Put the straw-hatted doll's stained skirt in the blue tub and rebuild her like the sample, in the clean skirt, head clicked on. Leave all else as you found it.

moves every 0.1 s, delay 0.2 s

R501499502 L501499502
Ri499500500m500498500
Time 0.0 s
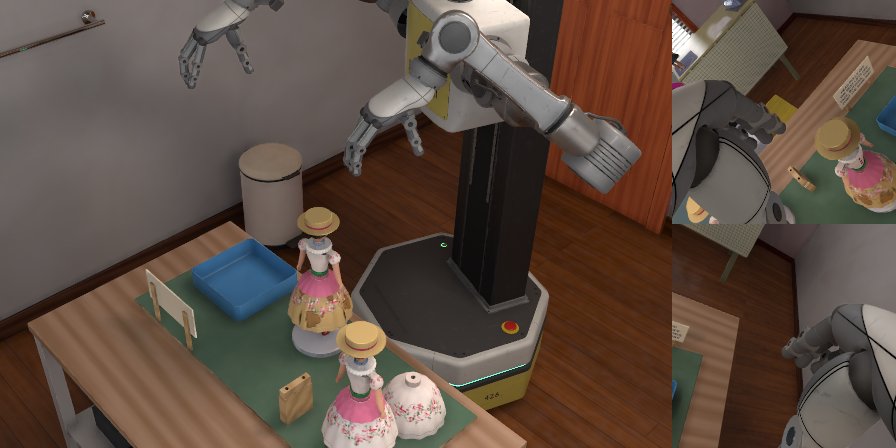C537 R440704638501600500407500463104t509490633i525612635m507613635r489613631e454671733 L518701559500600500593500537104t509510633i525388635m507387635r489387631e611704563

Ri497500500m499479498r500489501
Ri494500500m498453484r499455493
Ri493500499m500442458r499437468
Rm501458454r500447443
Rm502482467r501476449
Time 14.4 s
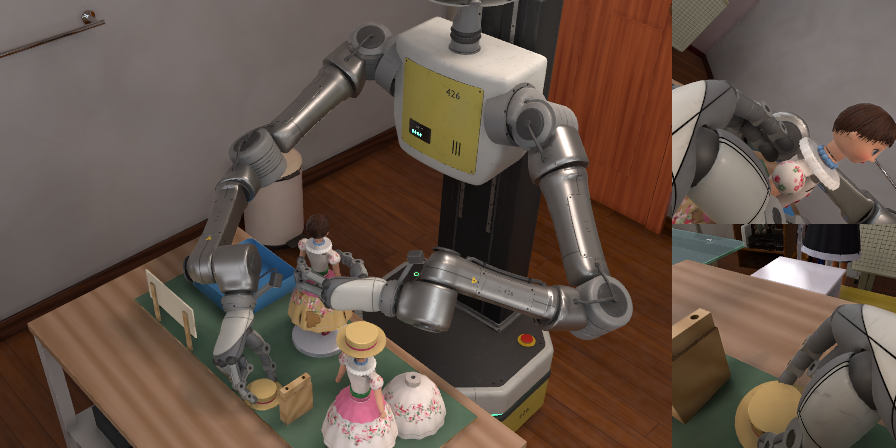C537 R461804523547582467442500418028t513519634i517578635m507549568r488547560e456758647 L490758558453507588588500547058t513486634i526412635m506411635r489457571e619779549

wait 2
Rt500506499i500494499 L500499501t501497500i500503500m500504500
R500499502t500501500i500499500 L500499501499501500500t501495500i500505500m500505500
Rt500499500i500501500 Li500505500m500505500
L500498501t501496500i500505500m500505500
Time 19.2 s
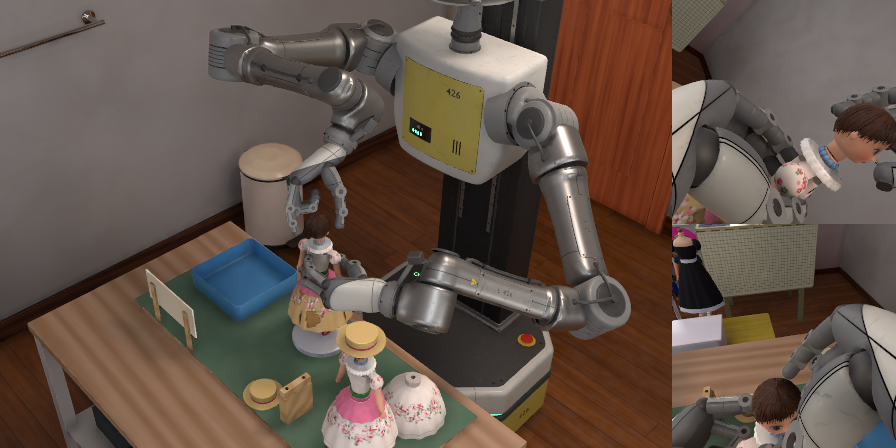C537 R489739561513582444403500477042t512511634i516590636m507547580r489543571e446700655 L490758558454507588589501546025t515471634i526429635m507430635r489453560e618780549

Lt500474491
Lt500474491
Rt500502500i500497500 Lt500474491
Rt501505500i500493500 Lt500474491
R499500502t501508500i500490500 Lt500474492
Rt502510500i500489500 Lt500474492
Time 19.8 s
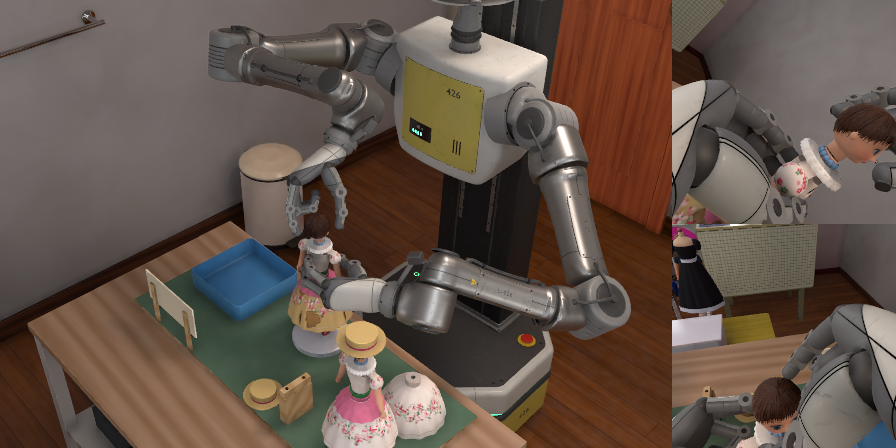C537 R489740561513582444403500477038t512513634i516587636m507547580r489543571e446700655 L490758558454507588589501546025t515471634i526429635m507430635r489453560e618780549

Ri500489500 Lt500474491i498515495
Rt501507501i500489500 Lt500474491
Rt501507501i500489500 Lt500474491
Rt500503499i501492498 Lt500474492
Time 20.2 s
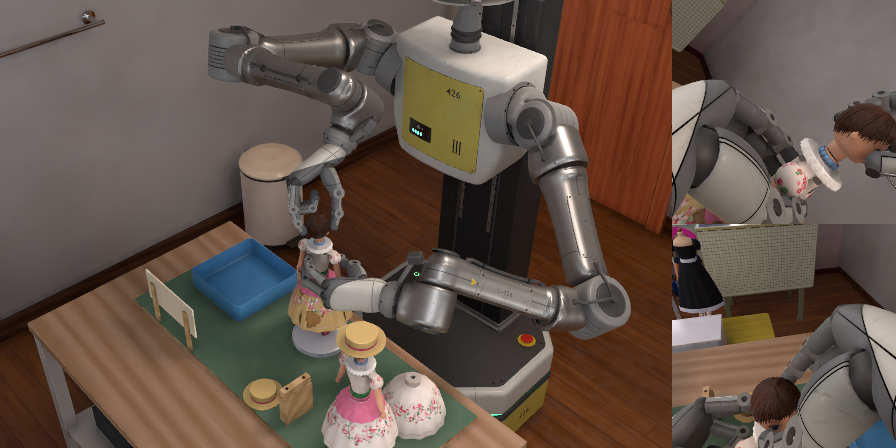C537 R488740561513582444403500477023t514522634i516576636m507547580r489543571e446701655 L490758558454507588589501546025t515471634i526429635m507430635r489453560e618780549

Rt501518495i503479493m500500497r500500497 Lt500474492
Rt503532489i506466485 Lt500474492
Rt503537487i506463483m500500496r500500497 Lt500474492
Rt504539486i507461483m500500497r500500497 Lt500474492
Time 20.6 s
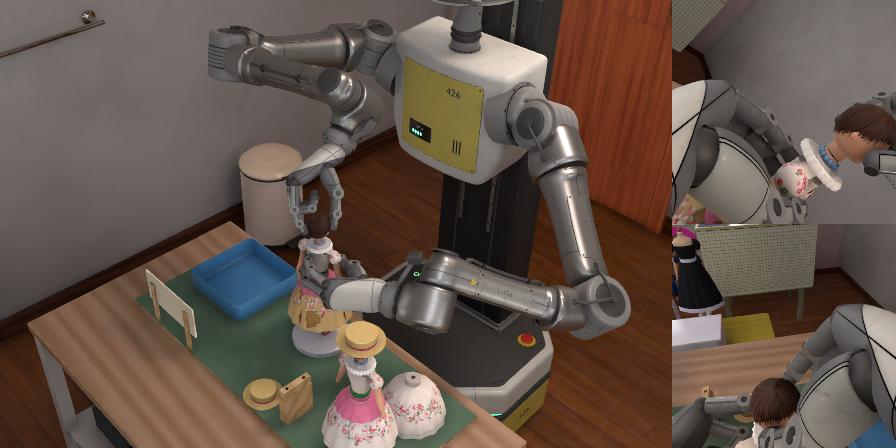C537 R488740561513582444403500477020t514523634i516573635m507547578r489543569e446701655 L490758558454507588589501546025t515471634i526429635m507430635r489453560e618780549

Rt504539486m500500497r500500497 Lt500474491
Rt503538486m500500497r500500497 Lt500474491
Rt504538486m500500497r500501497 Lt500474492
R500498501t504538486i507460482m500500497r500501497 Lt500474492
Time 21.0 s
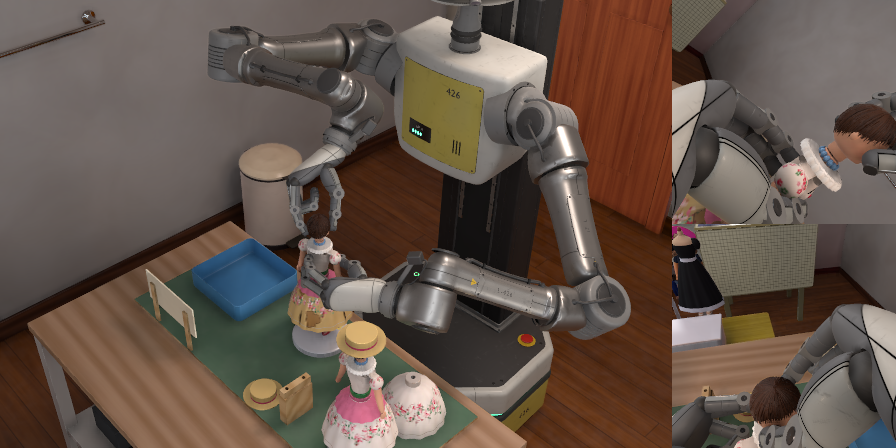C537 R488740561513582444403500478020t514524634i517573636m507547574r489544565e446701655 L490758558454507588589501546025t515471634i526429635m507430635r489453560e618780549

Rt504537486m500500497r500501497 Lt500474492
R500497501t504538486i507460482m500500497r500501497 Lt500474492
R500496501t504538486m500501497 Lt500474492
R500494501t504538486r500501499 Lt500474492
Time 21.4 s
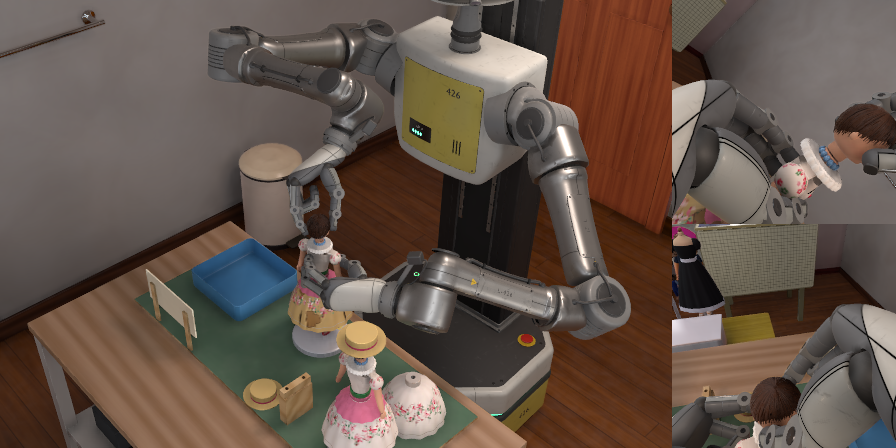C537 R488739561513582444403500477020t514524634i516573635m507547570r489545561e446701655 L490758558454507588589501546025t515471634i526429635m507430635r489453560e618780549

R500495502t503538486r500502499e499504500 Lt500474492
R500494502t503538486m500501499e499504500 Lt500474492
R500494501t503538486 Lt500474492
R500493501t503538486 Lt500474492
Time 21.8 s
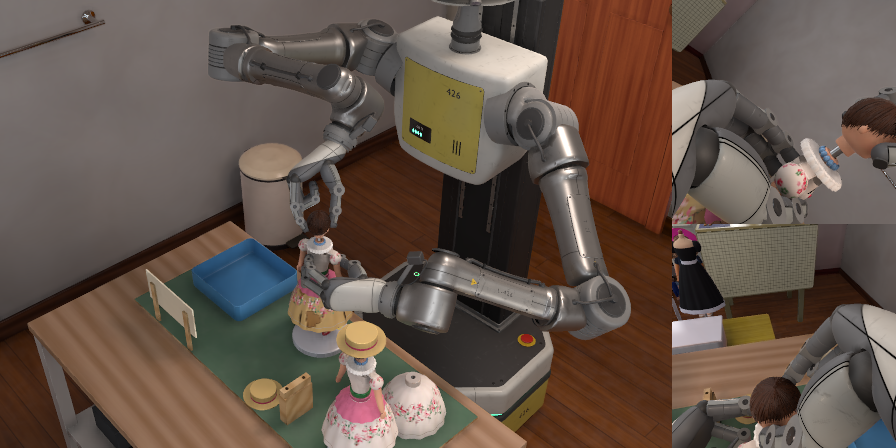C537 R489737561513582444403500477020t514524634i516573635m507548568r489547560e446701655 L490758558454507588589501546025t515471634i526429635m507430635r489453560e618780549

R500492501t503538486 Lt500474491
R499490501t503538486 Lt499474491
R499492501t503538486 Lt499474492
Rt503538486 Lt499474492
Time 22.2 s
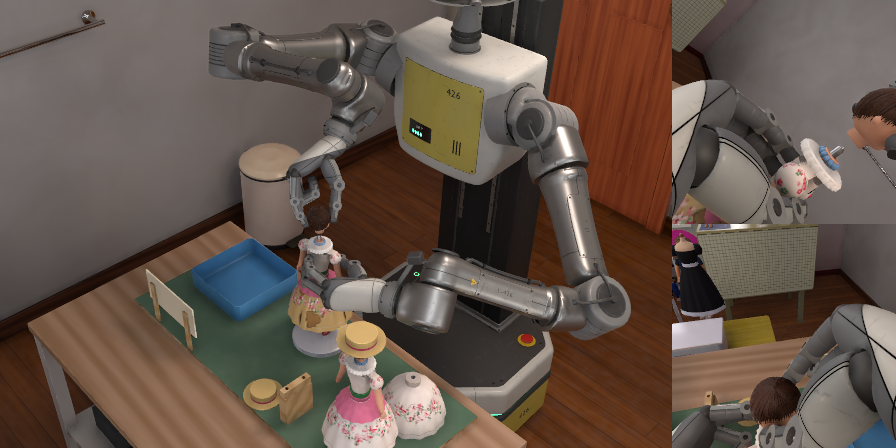C537 R488734561513582444403500477021t514524634i516573635m507549568r489547560e446699655 L490758558454507588589501546025t515471634i526429635m507430635r489453560e618780549

Rt503538486 Lt499474492
R500499502t503538486 Lt499474492
Rt503538486 Lt499474492
R500496501t502533490i506465486 Lt499476492i498514496m500512495
R500491501t501529491i505468488 Lt499478493i498513496m500511496
R500482501t501526493i505471490 Lt498479494i498512497
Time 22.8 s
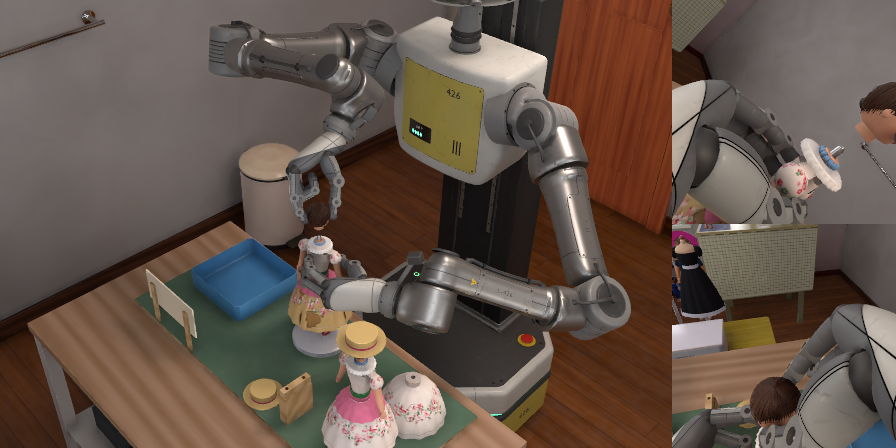C537 R488733561513582444403500477021t514524634i516573635m507549568r489547560e446698655 L490758558454507588589501546025t515471634i526429635m507430635r489453560e618780549

R500470501t501524493i499473490 Lt498480494m499510496
R494464500500497500500t501523494i492475491 L500499502t498481495
R484464497500491500500t502523494i498476492 L500494502t498481495i498511497
R475472495500487499500t502522495i503478493 L500487502t498481495
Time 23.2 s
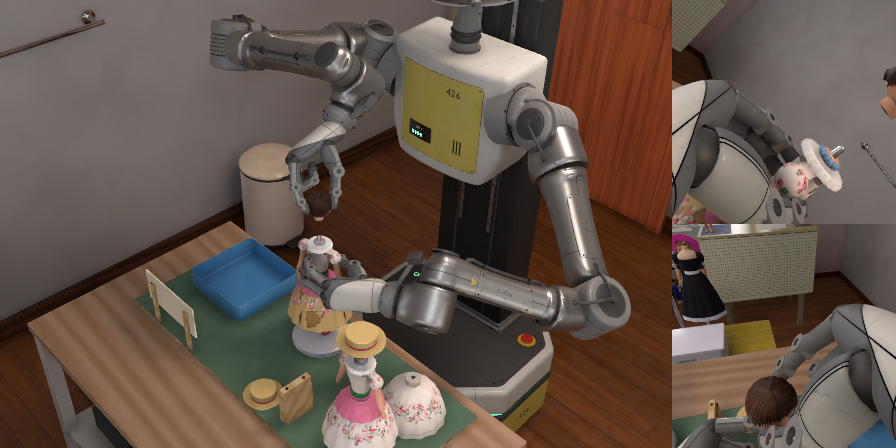C537 R488724561513582444403500477022t514523634i518572636m507549568r489547560e447693657 L490758558454507588589501546026t515471634i526429635m508430635r489453560e618780549

R469486495499484499500t502522495 L500480502t498481495m499510497
R468496494499482500500t502522495 L500475502t498481495
R467500493499482500500t502521495i503479493 L500470502t498481495
R468504493499482500500t502521495 L501467501t498481495
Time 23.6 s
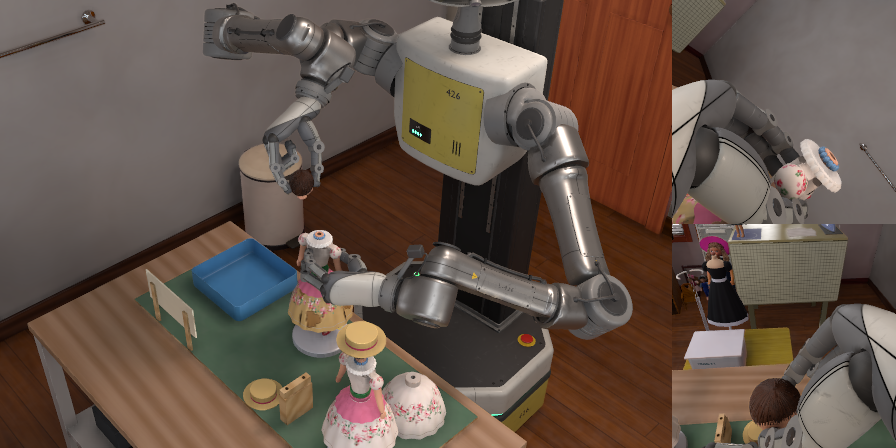C537 R476714558526582450411500454022t514522634i516572635m507549568r489547560e440696666 L490751558454507588589500546026t515472634i526429635m507430636r489453560e618776546

R468509493499482500500t502521495i504479494 L501467501t498481495
R470520493499483500500t502521495i503480494 L500466502t498481495m500509496e496480490
R475534494499486500500t502521495 L500467502t498482495m500510496e496480491
R484545497499491499500t502521496 L502468498t498482495
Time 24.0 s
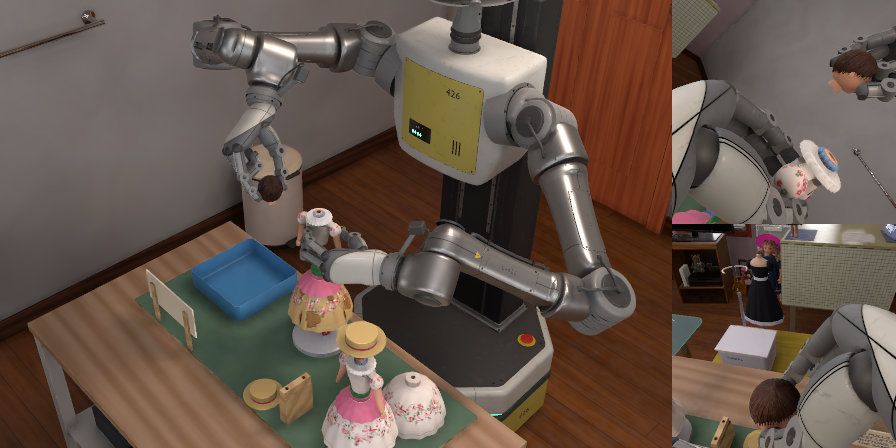C537 R464717555537582457424500434022t514522634i516572636m507549568r489547560e435707671 L490739558454507588589500546025t515471634i526430635m507430636r489453560e617767542

R493550500500496499500t502521496 L504469492t498482495i499508497
R499551501t502521495 L507473482t498482495i499507498
R501551502t502522495 L511480471t498482495
R501552502t502522495 L513485465t498482495i499506498
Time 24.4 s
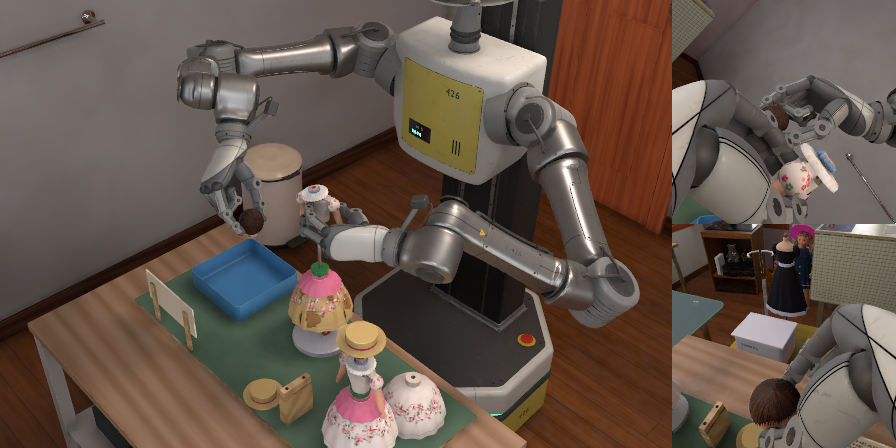C537 R458740553543582462433500426022t514522634i516572635m507549568r489547560e431721673 L491724554454508588589500546024t515472634i525432635m507430636r489453560e616760539

R500552501t502521495 L514487463t498482495
R500552501t501521495 L514487463t498482495
R501552502t501521495e502534502 L514487463t498482495
R501551502t501522495 L513487463t498482495
